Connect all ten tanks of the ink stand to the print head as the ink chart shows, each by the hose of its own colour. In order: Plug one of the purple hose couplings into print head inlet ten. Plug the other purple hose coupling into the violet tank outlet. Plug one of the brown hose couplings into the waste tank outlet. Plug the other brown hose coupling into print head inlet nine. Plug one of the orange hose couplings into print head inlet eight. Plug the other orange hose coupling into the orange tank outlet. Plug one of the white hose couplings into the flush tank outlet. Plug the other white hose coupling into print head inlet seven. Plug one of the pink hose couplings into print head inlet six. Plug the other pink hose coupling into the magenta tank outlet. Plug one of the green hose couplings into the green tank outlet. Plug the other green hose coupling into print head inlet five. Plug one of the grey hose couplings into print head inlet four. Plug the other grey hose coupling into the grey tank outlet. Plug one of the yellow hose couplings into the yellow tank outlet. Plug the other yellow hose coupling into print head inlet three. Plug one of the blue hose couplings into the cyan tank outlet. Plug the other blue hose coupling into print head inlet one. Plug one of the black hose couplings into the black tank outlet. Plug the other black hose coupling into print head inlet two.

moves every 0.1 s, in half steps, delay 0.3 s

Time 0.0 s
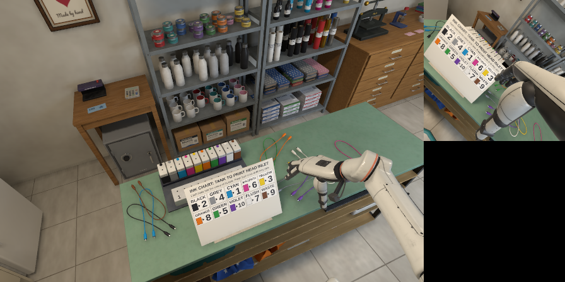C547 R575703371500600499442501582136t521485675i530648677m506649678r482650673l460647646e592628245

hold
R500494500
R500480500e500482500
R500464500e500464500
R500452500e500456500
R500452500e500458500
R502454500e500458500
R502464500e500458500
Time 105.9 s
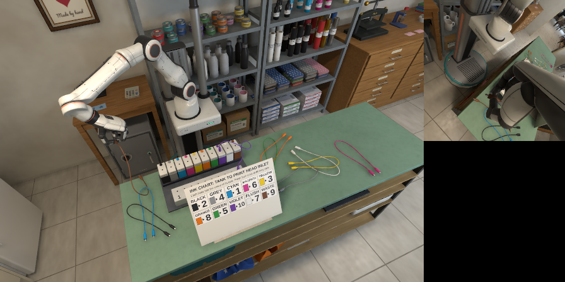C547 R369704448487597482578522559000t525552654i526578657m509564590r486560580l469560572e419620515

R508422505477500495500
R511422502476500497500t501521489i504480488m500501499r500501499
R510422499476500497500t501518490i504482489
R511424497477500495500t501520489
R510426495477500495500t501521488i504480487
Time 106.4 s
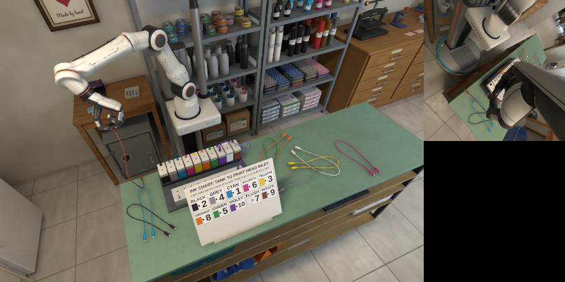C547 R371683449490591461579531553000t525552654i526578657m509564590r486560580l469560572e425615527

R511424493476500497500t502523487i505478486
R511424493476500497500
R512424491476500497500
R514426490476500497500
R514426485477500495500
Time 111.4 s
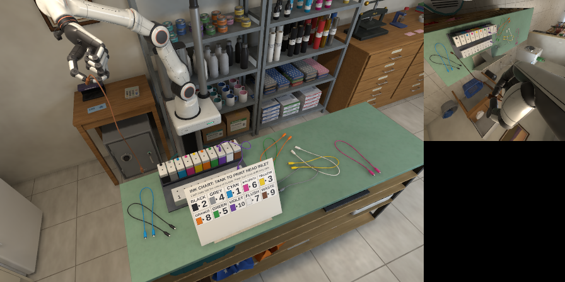C547 R383611432498550413583549526000t524552654i526578657m509565589r486561579l469560572e427613533

hold
hold
hold
hold
hold
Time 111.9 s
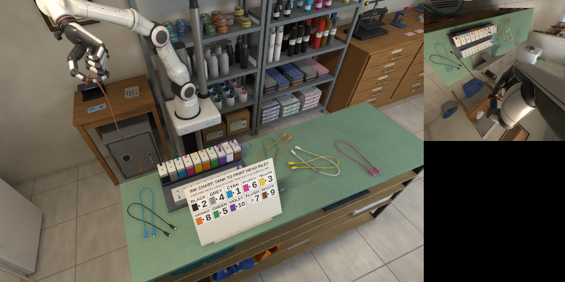C547 R383611432498550413583549526000t524552654i526578657m509565589r486561579l469560572e427613533

hold
hold
hold
hold
hold
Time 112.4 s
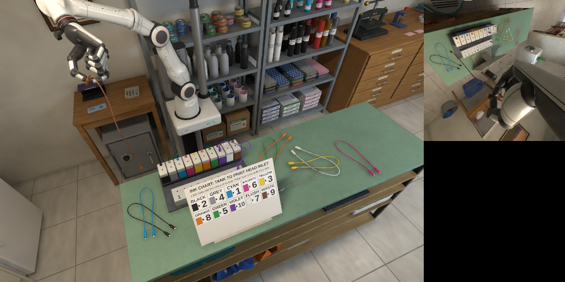C547 R383611432498550413583549526000t524552654i526578657m509565589r486561579l469560572e427613533

hold
hold
hold
hold
hold
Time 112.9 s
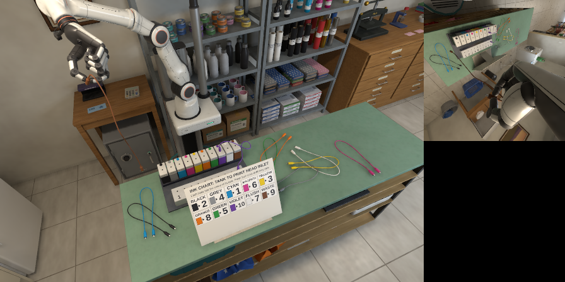C547 R383611432498550413583549526000t524552654i526578657m509565589r486561579l469560572e427613533

hold
hold
hold
hold
hold
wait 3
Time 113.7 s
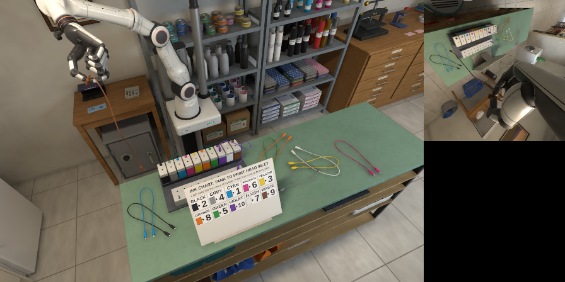C547 R383611432498550413583549526000t524552654i526578657m509565589r486561579l469560572e427613533

R510496499
R522490499497498501500
R532486501496494502500
R541482502496494502500
R549478500496492502500t502518490i503483490
R557476500496490502500t502519490i503482489
R566472501493488503500t502520489
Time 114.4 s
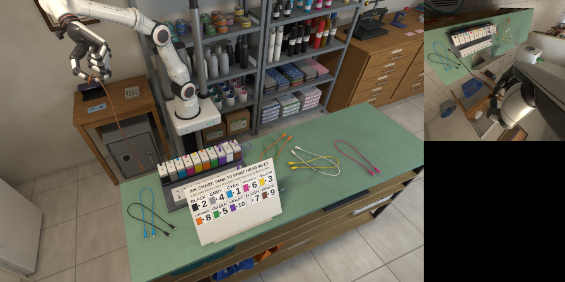C547 R387609432499549413582550527000t524552654i526578657m509565589r486561579l469560572e429612534

R574470501493488503500t503522488i504479487
R584470505493486503500t503523487i503478486
R592470507492482502500
R601470511491480499500
R613472516491478499500
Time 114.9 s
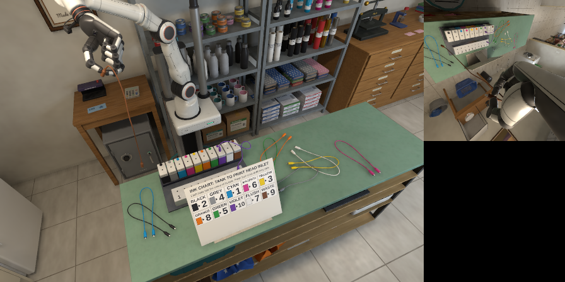C547 R403602432505544411578554531000t525552654i528578657m509565589r486561579l469560572e436611538

R617474521492478497500
R618478526492476497500
R619484529493474496500
R617488532494472494500
R617492535495472492500
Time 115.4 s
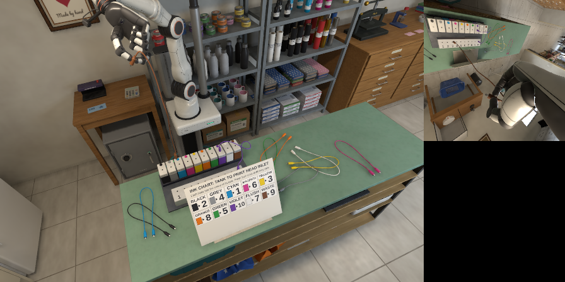C547 R432594435521537410572557540000t525552654i526578657m509565589r486561579l469560572e445610547

R616496537496470491500
R615498538497468489500
R612500539499468490500
R615500538499466490500
R615500538500464488500
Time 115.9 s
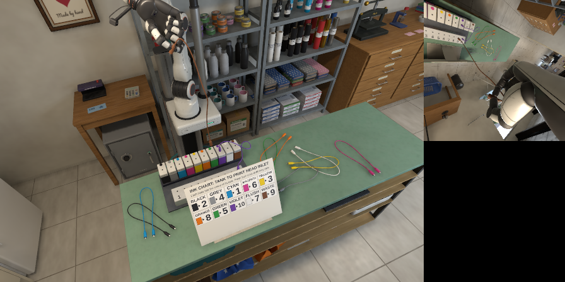C547 R466591444543531415563557553000t525552654i526578657m509565589r486561579l469560572e449611559

R613500537503464488500
R613502537505464489500
R616502537505462489500
R614504536505462489500
R613508535507464488500
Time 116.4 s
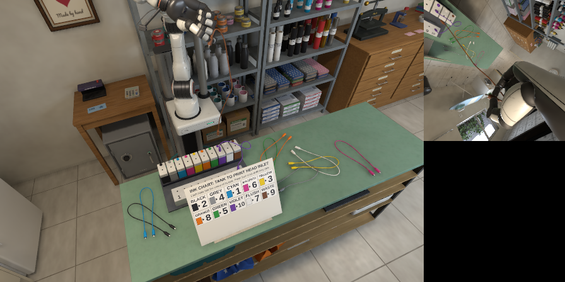C547 R498591455568525431550552569000t525552654i526578657m509565589r486561579l469560572e446611563

R614512536511466490500
R614518536512466491500
R613526535514468492500
R610534535516470493500
R609540537516472493500
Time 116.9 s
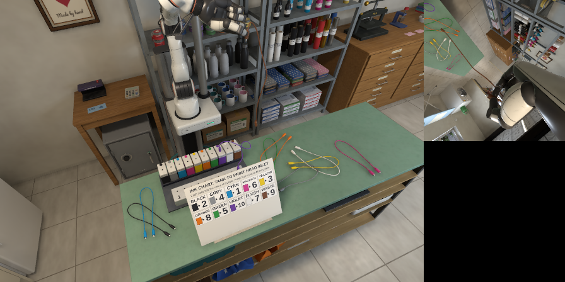C547 R531593467587523457530544585000t525552654i526578657m509565589r486561579l469560572e443610555

R607546536518474494500
R607554536520476498500
R604560534519478500500
R599564533519480500500
R593568532518482502500
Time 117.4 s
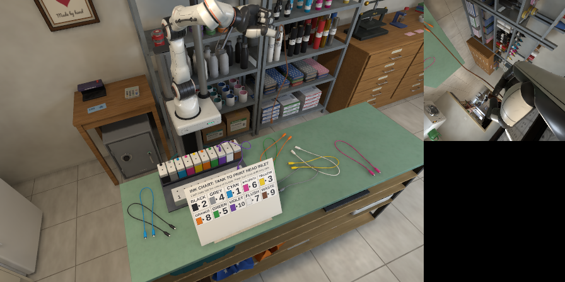C547 R562602479596523484509530595000t525552654i526578657m509565589r486561579l469560572e449610541

R588572533518484504500
R580568531517488503500
R573564526514490504500
R565558524511490502500
R557552521509490501500
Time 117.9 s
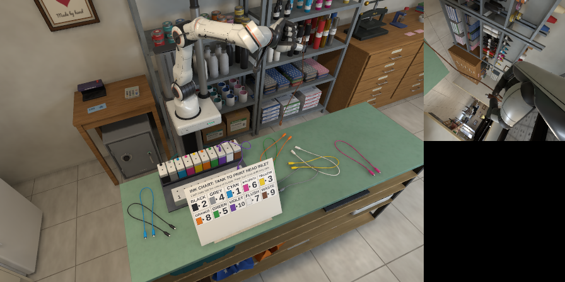C547 R590620490596528505491514599000t525552655i526578657m509565589r486561579l469560572e463614528

R549546519508492503500
R543540517506494501500
R537534516504496500500
R530528512503496499500
R523520509502498501500
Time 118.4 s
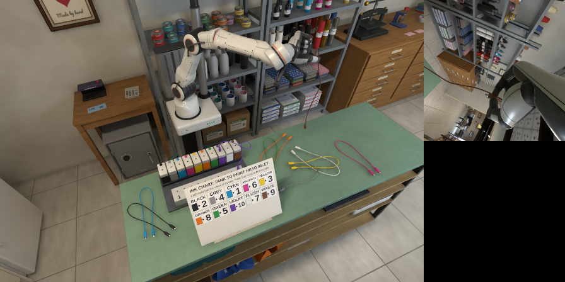C547 R608636497594530516482503598000t525552655i526578657m509565589r486561579l469560572e476620521

R516514508502498501500t502521488i504480487
R506506506t502517490i504484490m500500499
R499502502t501514493i503487493r500501499l500500499
Rt500510494i501490494
hold
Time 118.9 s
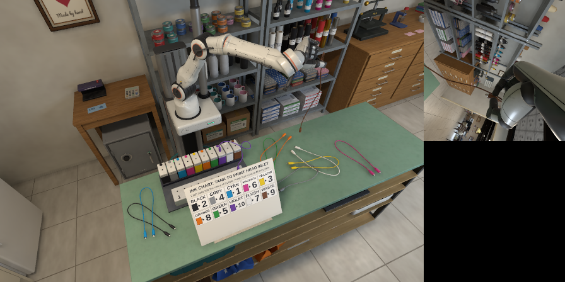C547 R616643500593531521478500598000t525552654i526578657m509565589r486561579l469560572e483624518

Rl501500500
hold
R494496501
R492496502
hold
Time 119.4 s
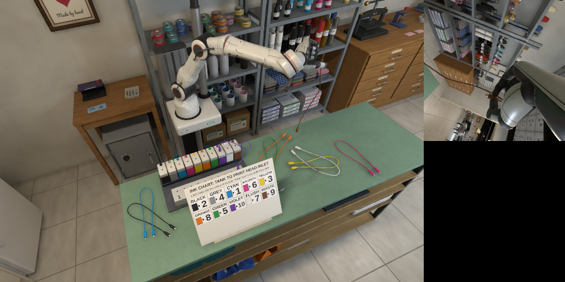C547 R616644500593531521478500598000t524551654i526578657m509565588r486562578l468560571e483624518

hold
R497498501
hold
hold
hold
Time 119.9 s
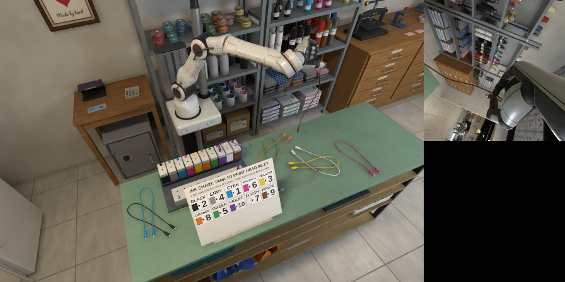C547 R616644500593531521478500598000t524551654i526578657m509565588r486562578l469560571e483624518

hold
hold
hold
hold
hold
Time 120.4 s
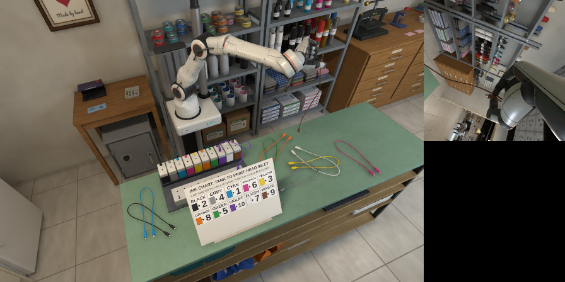C547 R616644500593531521478500598000t524551654i526578657m509565588r486562578l469560571e483624518

hold
hold
hold
hold
R503500499
R509502496
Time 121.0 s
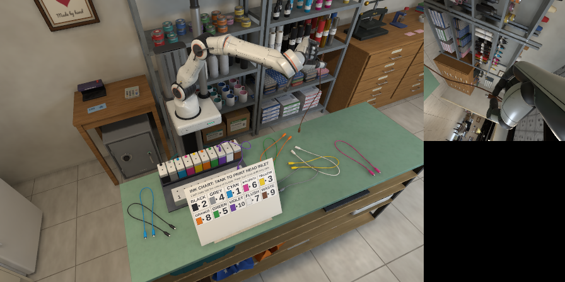C547 R616644500593531521478500598000t524551654i526578657m509565588r486562578l469560571e483624518

R513506494
R511510493
R510516495
R510518495
R510524495
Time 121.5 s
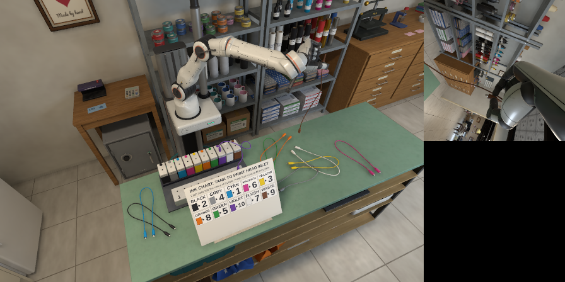C547 R619645499593532521478500598000t524551654i526578657m509565588r486562578l469560571e485626517

R513528494
R512532496
R506536494
R481532493
R451528491499500502500
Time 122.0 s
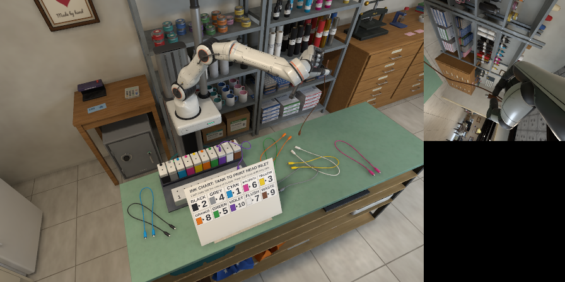C547 R623652497593531521478500598000t524551654i526578657m509565588r486562578l469560571e489629514

R427524488500500504500t501512494i502489494m500500501r499500501l501500501
R414528487499500506500t502515493i503487493
R406538484497500508500t502517491i503485491
R402546484498498511500t502519490i503483490
R402556484500498512500t503521489i504480488
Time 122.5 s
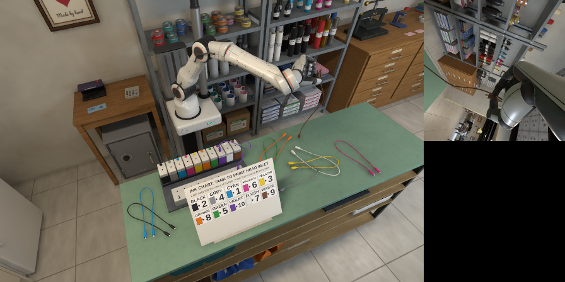C547 R613661494592532520479500598000t524551654i526578657m509564588r486562579l469560572e484626515

R405564483497498512500t503523487i504478486
R405570483496498514500
R406570484498498515500
R406570484498498515500i505479486
R405570483498498515500
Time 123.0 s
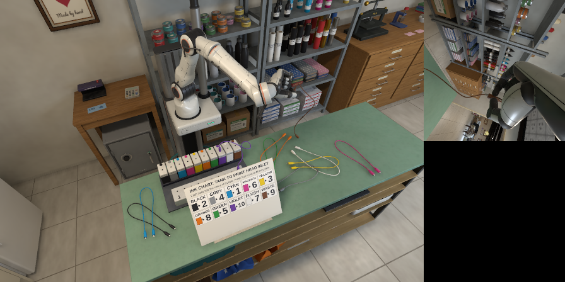C547 R587676489590539519479501598000t524552654i526578657m509565589r485561580l469560572e471619519

R405566483499498513500
R403566482498498515500
R401562481498498515500
R400556483498498515500
R396554482499500513500
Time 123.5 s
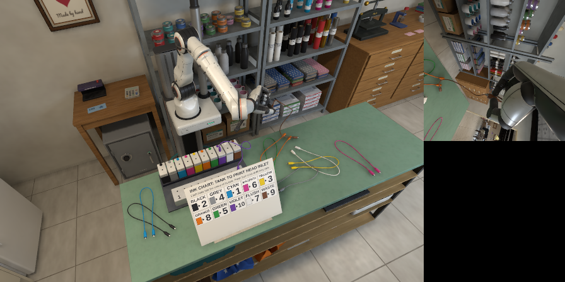C547 R561696485586548518479501598000t524551654i526578657m509565589r485561580l469560572e464617520

R394552481497500512500
R403550482498498511500
R416550483498498511500
R435554488
R453554492499500509500
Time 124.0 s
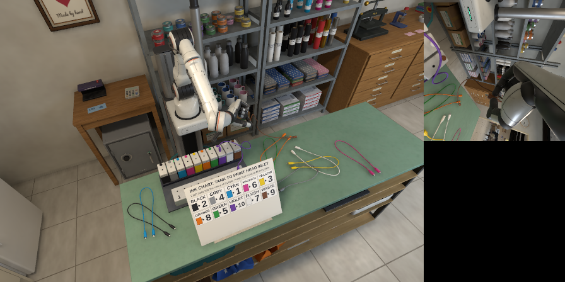C547 R534711480581556517479501598000t524551654i526578657m509565589r485561580l469560572e458616518

R473550495
R486542496
R494524499
hold
hold
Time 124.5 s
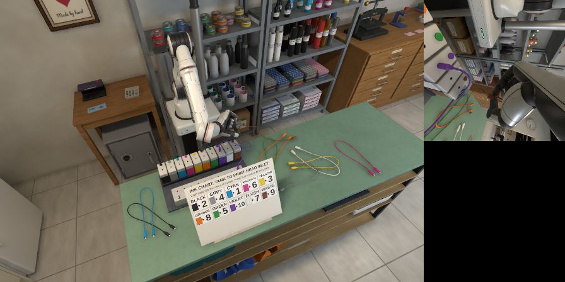C547 R521725477578560517479500598000t524551654i526578657m509565589r485561580l469560572e456618513

R499496502499500502500t503520489i504482489m500500499r500500499l500500499
R499498502t503516492i503486492m500500498r500501497
Rt502511494i502490495
Rr500501499
Rm500500501r500500501
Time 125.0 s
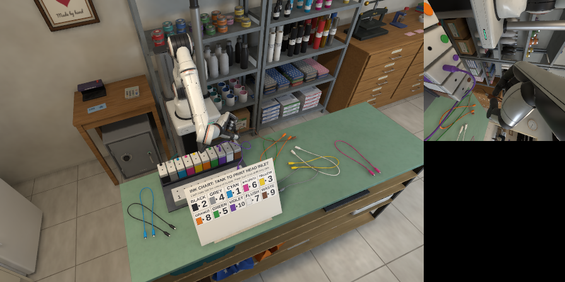C547 R520727477577561517479500598000t524551654i526578657m509565588r485561579l468560572e456619511

hold
hold
hold
hold
hold
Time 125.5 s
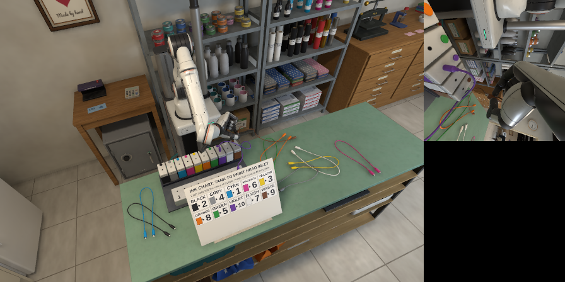C547 R520727477577561517479500598000t524551654i526578657m509565588r486562579l468560571e456619511

hold
R499500502
R499512502501500498500
R499528502503500495500
R497540501503500492500
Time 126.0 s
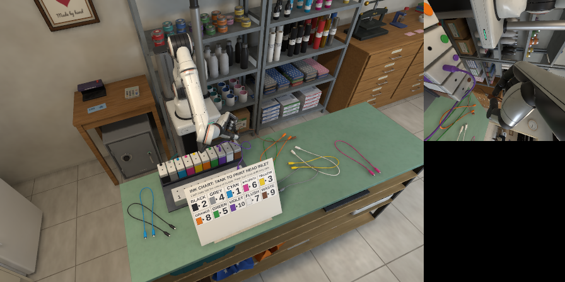C547 R520727477577561517479500598000t524551654i526578657m509565588r486562579l468560571e456619511

R496546502504500490500
R496546502505500492500t502512493i502490494m500500501l501499501
R496546502504500493500t502512494
R497536501l501500501
R497524501t502515492i502487493
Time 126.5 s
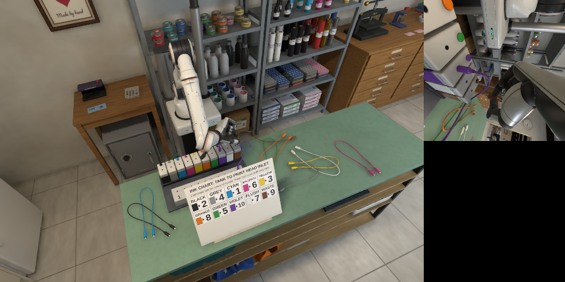C547 R521736477581556519478498598000t524551654i526578657m509565588r486562579l468560571e458622504

R499516502500502500500t503517491i503485491
R499512502i503486492
R497508501t502513494i502487493m500500499r500500499l500500499
R497504501t501511495i500488494
R496502502l501500500
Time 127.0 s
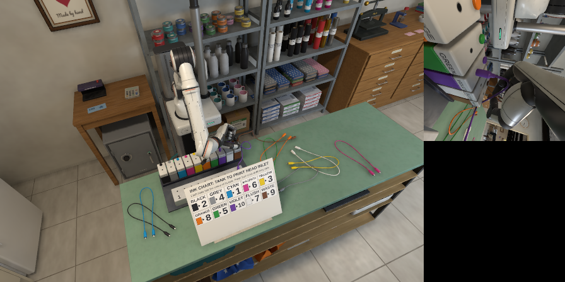C547 R521744477582553520479497598000t525551654i527578657m509565589r486562579l469560572e459627497

R493500500t502514493i503486492
R489500498t502513494i503487493
R488500497t502516493i503485491m500500501
R483502497t503518491i503482489
R480502495t504520490i504480488
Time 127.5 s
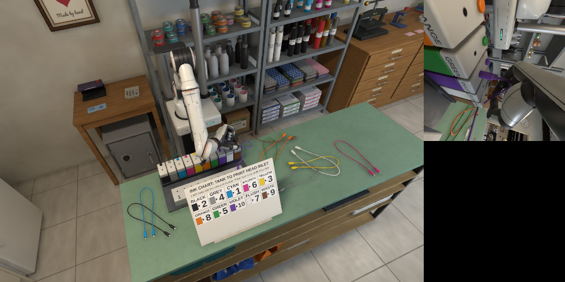C547 R520745477582553519479497598000t524551655i526578657m509565588r486562579l469560571e459628496

Rt505523488i505477486r500500501
R494504499t505525486i505475483
hold
Ri506474483
R498502499t505525486
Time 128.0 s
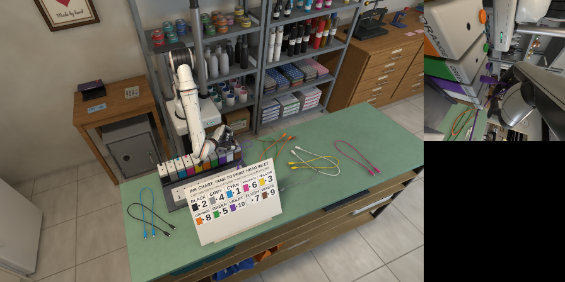C547 R517745476582553519479497598000t523552655i526579658m509565589r486562579l469560572e458628495

hold
hold
hold
R497504501
R498508499
R498510499
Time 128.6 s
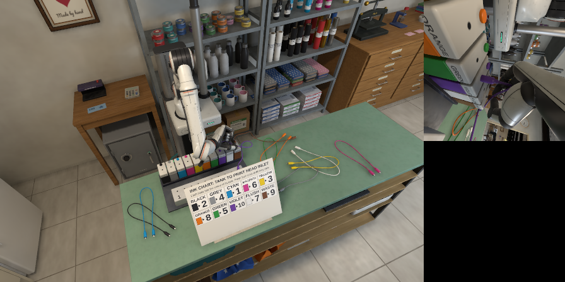C547 R517746476582553519479497598000t522552655i526579659m509565589r486562580l469560572e458628495

R498512499
R498512499
R500514500
R500516500
R500512500
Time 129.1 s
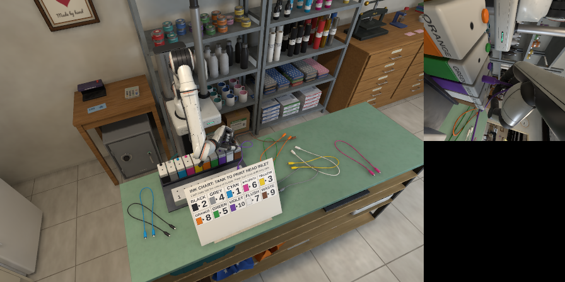C547 R517747476582553519479497598000t522553655i526579659m509565589r486562580l469560572e458629495

hold
hold
R498504499
R498498499t505516491i504483488m500500503r500499502l501499502
R498496499t504500499i501500495m500498510r500498504l502497508
R496490500t503489500i499513498m500499510r500496512l501498508
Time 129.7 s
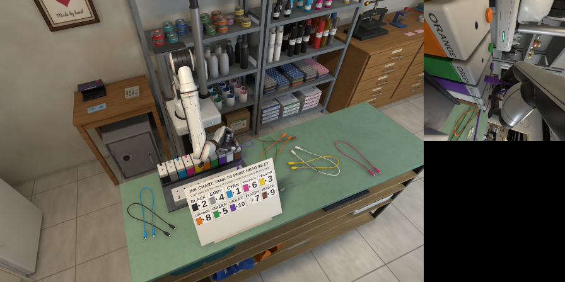C547 R517748476582553519479497598000t521553655i526579659m509565589r486562580l469560572e458629494

R488480497t502486501i498515499m499498512l501498510
R480470497t500486501i498514501
R480458497t499494500i499505500m500499505r500500503l500499504
R482444498t500499499m500500502r500500502
R487426499i500499500
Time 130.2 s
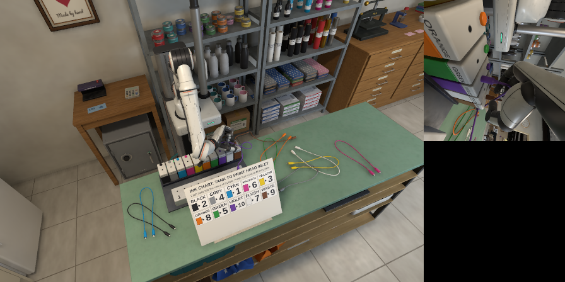C547 R516745475582554519479497598014t525542655i524592657m509562602r486557591l470556582e457628495

R488410500t500501500
R490396501500498500500i500499500
R492396502
R497414501
R500436500
